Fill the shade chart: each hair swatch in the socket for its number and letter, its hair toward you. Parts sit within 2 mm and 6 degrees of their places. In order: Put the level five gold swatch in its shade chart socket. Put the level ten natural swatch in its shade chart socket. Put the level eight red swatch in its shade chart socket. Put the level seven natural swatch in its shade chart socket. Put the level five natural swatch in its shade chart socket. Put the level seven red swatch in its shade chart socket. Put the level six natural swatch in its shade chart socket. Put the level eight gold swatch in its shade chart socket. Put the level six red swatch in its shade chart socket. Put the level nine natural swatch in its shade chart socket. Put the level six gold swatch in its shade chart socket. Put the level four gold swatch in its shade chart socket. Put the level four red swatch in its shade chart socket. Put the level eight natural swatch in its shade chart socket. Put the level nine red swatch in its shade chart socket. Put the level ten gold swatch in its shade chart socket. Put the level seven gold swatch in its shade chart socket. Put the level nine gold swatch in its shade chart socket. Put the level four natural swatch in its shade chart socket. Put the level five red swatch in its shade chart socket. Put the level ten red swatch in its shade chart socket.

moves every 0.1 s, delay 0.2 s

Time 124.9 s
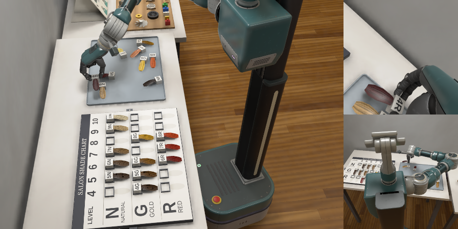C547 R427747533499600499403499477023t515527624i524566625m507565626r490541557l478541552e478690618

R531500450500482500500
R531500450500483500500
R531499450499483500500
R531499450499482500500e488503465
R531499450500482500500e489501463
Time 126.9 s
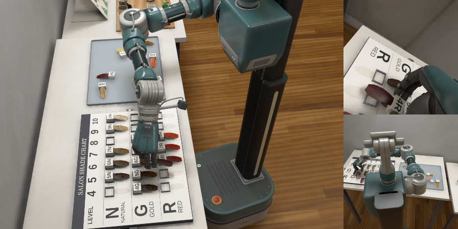C547 R488746431501600500492500400023t515527624i523566625m506565626r490542556l478542551e470694536

R511515483499494501500
R505511495
R501504500
hold
hold
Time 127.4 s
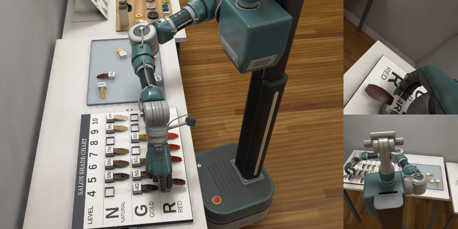C547 R496752417500600499509499400023t515527624i523566625m506565626r490542556l478542551e478698523

Rt500513497r500501500
hold
hold
R500500502
hold
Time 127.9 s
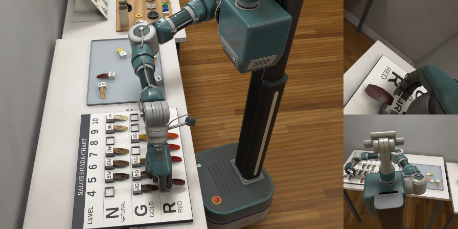C547 R496752417500600499509499400023t515527624i523566625m506565626r490543556l478542551e478698523

hold
hold
R502503500500498501500
R503506500500497503500
R503508501
R503508501
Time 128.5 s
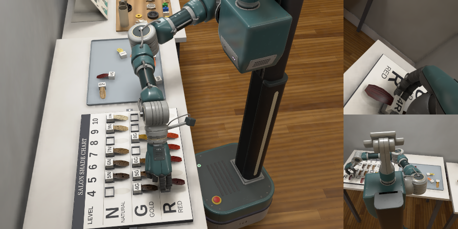C547 R496752417500600499510499400023t515527624i523566625m506565626r490543556l478542551e478698523

R501508501
R501507501t500510498i500496500m500494498e502510500
R501504501t500503499i500499500m500498499
R501502501t500499500i500501500m500501500
Rt500499500m500501500
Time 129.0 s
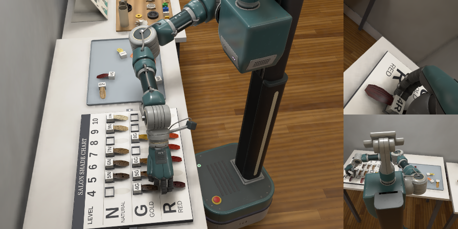C547 R496756417498600499511499401024t515527624i524566625m506565626r490543556l478542551e479701523

Rt500498500i500502500m500502500
Rt500498500i500503500m500502500
Rt500496500i500504500m500504500
Rt500497500i500502500m500505500r500499502l500499501
Rt500498500i500501500r500500504l501498505
